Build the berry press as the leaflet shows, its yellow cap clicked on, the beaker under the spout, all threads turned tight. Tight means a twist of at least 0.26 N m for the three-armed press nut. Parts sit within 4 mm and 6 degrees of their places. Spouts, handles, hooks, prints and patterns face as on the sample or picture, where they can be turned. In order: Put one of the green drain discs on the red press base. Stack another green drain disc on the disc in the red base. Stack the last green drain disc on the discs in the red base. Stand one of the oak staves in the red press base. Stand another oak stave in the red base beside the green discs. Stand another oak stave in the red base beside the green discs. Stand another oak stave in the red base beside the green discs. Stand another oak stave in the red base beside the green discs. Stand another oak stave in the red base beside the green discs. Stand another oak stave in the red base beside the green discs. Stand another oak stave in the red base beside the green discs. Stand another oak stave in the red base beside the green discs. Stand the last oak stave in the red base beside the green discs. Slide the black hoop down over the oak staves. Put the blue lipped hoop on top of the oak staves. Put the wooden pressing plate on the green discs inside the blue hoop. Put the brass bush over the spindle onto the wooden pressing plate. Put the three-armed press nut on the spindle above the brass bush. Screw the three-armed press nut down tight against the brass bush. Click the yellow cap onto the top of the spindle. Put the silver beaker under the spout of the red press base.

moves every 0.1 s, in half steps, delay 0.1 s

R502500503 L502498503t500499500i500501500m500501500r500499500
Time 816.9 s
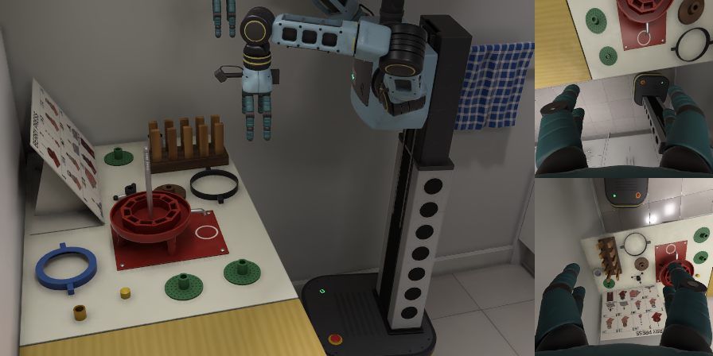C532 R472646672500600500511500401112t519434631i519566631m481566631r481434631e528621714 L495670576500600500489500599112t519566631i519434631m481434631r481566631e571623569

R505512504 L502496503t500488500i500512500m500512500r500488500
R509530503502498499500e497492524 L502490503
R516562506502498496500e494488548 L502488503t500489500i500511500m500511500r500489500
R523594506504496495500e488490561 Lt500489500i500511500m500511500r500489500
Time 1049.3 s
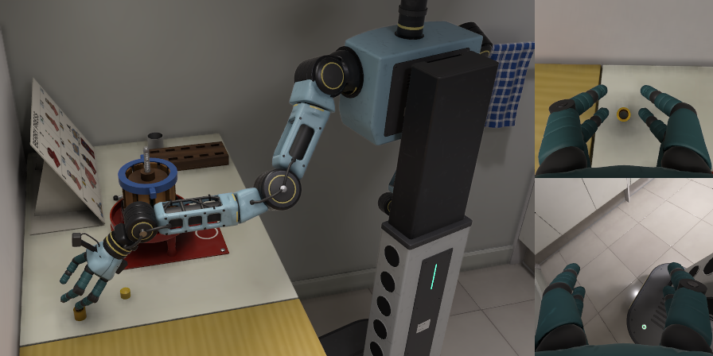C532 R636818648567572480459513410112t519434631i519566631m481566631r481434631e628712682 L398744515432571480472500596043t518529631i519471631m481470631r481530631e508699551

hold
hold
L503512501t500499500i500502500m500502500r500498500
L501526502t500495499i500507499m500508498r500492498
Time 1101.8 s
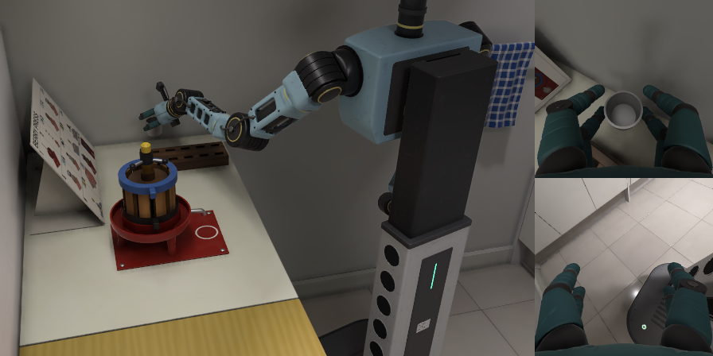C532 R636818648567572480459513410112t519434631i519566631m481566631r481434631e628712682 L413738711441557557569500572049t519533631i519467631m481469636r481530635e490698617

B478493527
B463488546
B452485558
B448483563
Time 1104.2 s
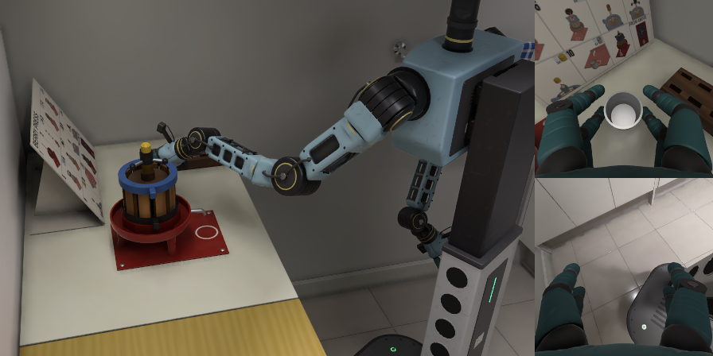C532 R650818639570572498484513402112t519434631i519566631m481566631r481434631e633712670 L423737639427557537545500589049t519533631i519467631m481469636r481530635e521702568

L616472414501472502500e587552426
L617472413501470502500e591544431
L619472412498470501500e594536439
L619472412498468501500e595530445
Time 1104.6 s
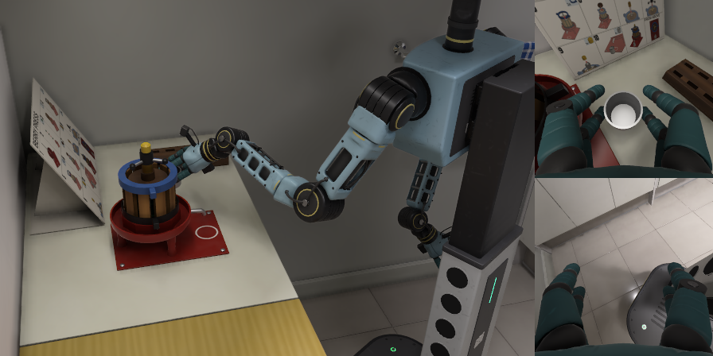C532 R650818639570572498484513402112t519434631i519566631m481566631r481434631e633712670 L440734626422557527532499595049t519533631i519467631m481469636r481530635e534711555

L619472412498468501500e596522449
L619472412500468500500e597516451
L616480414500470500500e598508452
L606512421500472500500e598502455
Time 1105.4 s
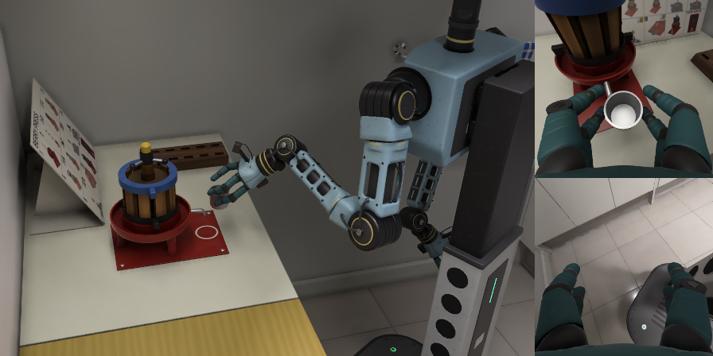C532 R650818639570572498484513402112t519434631i519566631m481566631r481434631e633712670 L471732602418557504505499600049t519533631i519467631m481469636r481530635e564715539

L531564479499492498500
L520538486500496500500
hold
hold
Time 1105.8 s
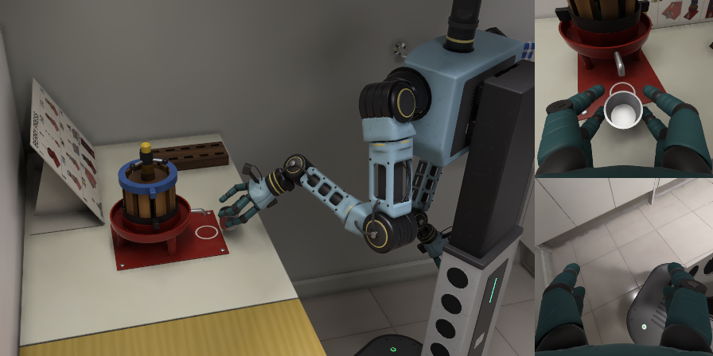C532 R650818639570572498484513402112t519434631i519566631m481566631r481434631e633712670 L478746597418557499499500600049t519533631i519467631m481469636r481530635e570714537

hold
hold
hold
L493502500499500498500
L481506501
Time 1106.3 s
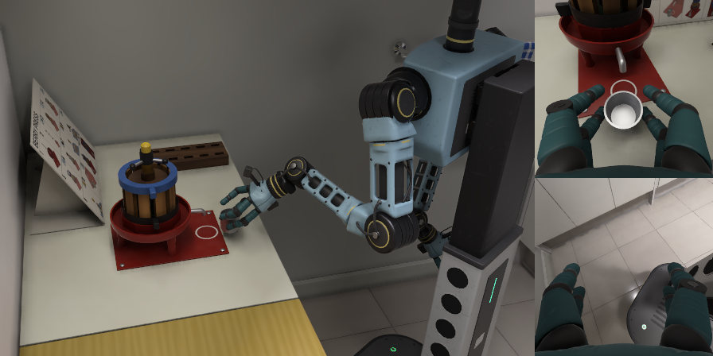C532 R650818639570572498484513402112t519434631i519566631m481566631r481434631e633712670 L479747596418557499498500600049t519533631i519467631m481469636r481530635e571714536

L466510499497500499500
L456512499
L451510499
L453506498
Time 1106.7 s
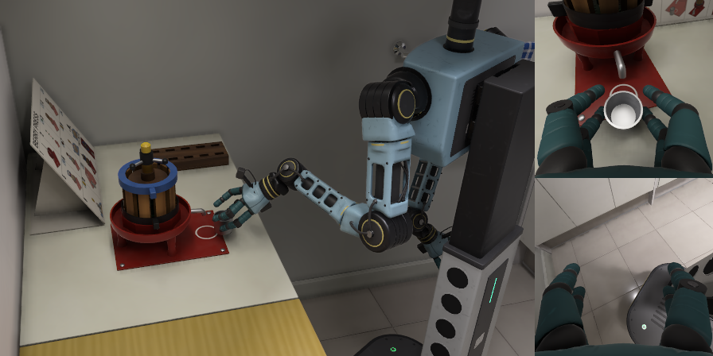C532 R650818639570572498484513402112t519434631i519566631m481566631r481434631e633712670 L474749596418557498498501600049t519533631i519467631m481469636r481530635e568715538

L454500497
L457498498e463502506
L467502498
L477506499
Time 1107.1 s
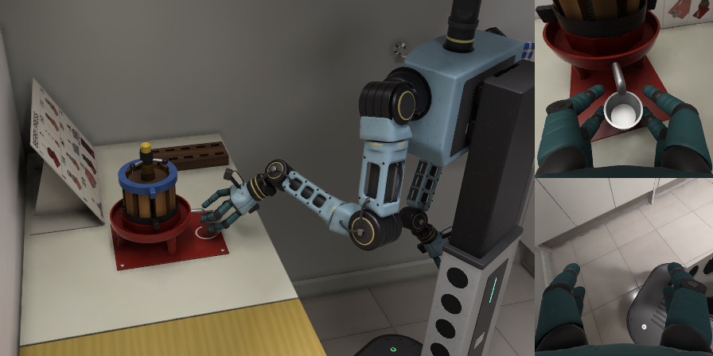C532 R650818639570572498484513402112t519434631i519566631m481566631r481434631e633712670 L466750596418557498498501600049t519533631i519467631m481469636r481530635e563716540

hold
hold
hold
hold
hold
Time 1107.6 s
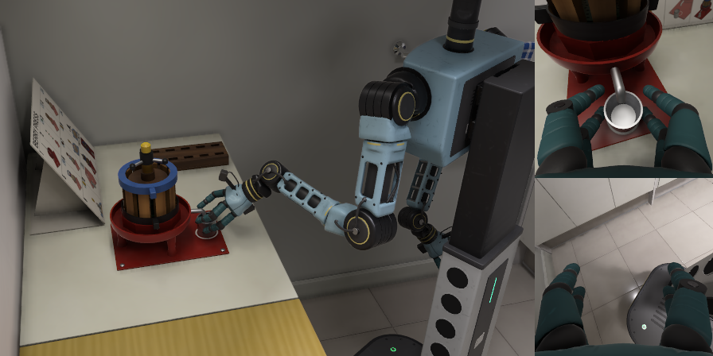C532 R650818639570572498484513402112t519434631i519566631m481566631r481434631e633712670 L463751596418557498498501600049t519533631i519467631m481469636r481530635e560716541

hold
L503500501
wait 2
Lm500509499r500490499
L502500499m500503500r500497500
Lt500501500i500499500m500499500r500501500
Lt500504500i500496500m500497499r500503499
Lt500506500i500494500m500495499r500505499
Lt500516500i500484500m500479494r500521495
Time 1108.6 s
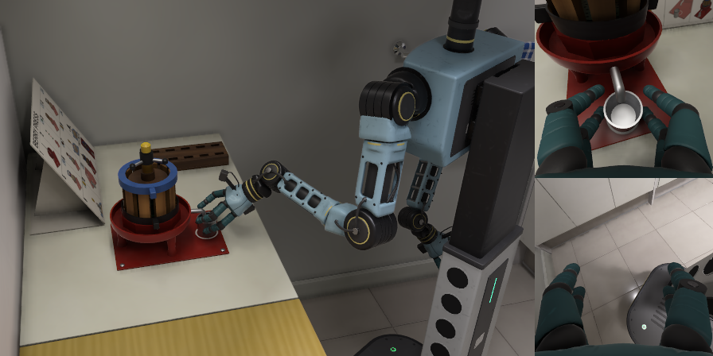C532 R650818639570572498484513402112t519434631i519566631m481566631r481434631e633712670 L463751596418557498498501600051t519534631i519466631m481467636r481532635e560716541

Lt500525500i500474500m500473495r500527495
Lt500525500i500473500m500469496r500531496
Lt500517499m500480498r500521498
Lt500508499m500491499r500511499
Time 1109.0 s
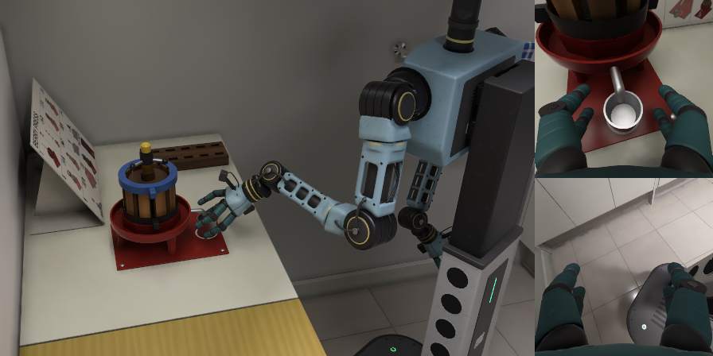C532 R650818639570572498484513402112t519434631i519566631m481566631r481434631e633712670 L463751596418557498498501600089t519554632i519448632m481447632r481551632e560716541

Lr500503500
hold
L504498499
L517498500r500499500
L534494501
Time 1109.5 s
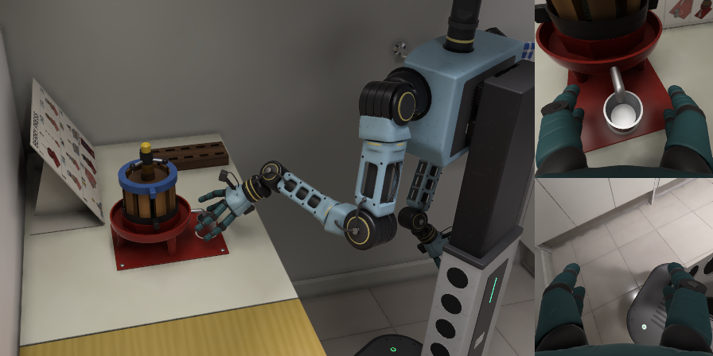C532 R650818639570572498484513402112t519434631i519566631m481566631r481434631e633712670 L463751596418557498498501600112t519566631i519434631m481434631r481567631e560716541

L556486501
L570474500
L573450501e545492481
L566424501e536492482
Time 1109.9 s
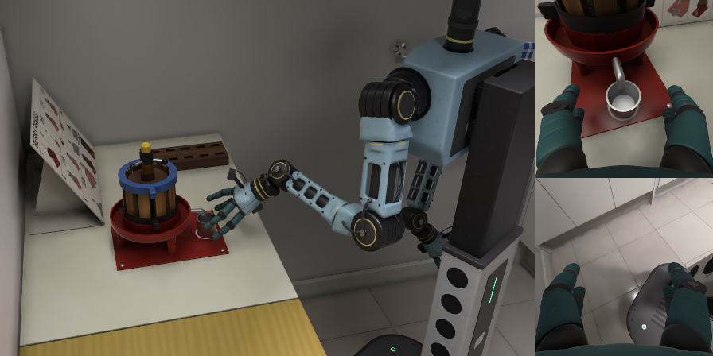C532 R650818639570572498484513402112t519434631i519566631m481566631r481434631e633712670 L470749596418557498499501600112t519566631i519434631m481434631r481566631e565715539

L554408502e525494488
L543406500e517496493
L530422499
L522442500
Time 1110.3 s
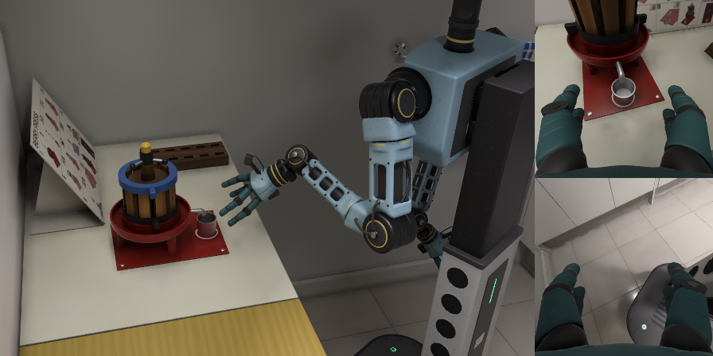C532 R650818639570572498484513402112t519434631i519566631m481566631r481434631e633712670 L480737597418557498499501600112t519566631i519434631m481434631r481566631e570714537

L513466501
hold
hold
hold
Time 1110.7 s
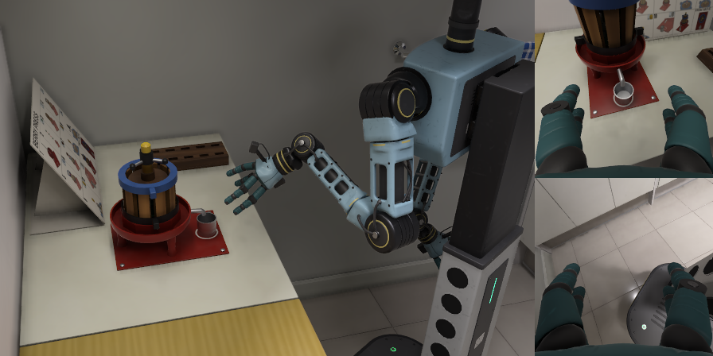C532 R650818639570572498484513402112t519434631i519566631m481566631r481434631e633712670 L482730597418557498499501600112t519566631i519434631m481434631r481566631e571714537

hold
hold
hold
hold
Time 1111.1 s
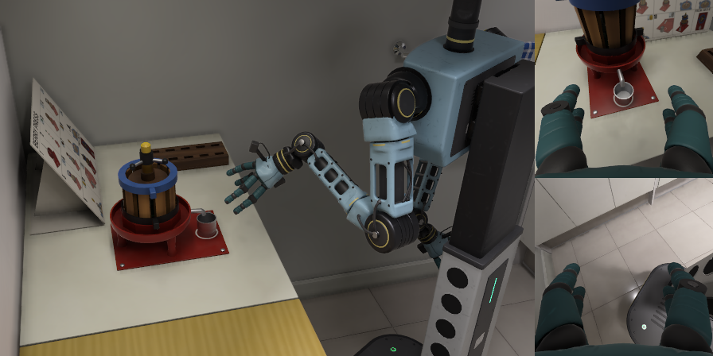C532 R650818639570572498484513402112t519434631i519566631m481566631r481434631e633712670 L482730597418557498498501600112t519566631i519434631m481434631r481566631e571714537

hold
hold
hold
hold
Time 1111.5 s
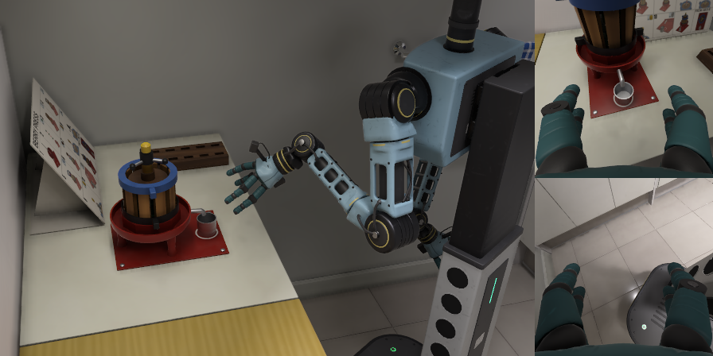C532 R650818639570572498484513402112t519434631i519566631m481566631r481434631e633712670 L482730597418557498498501600112t519566631i519434631m481434631r481566631e571714537

done
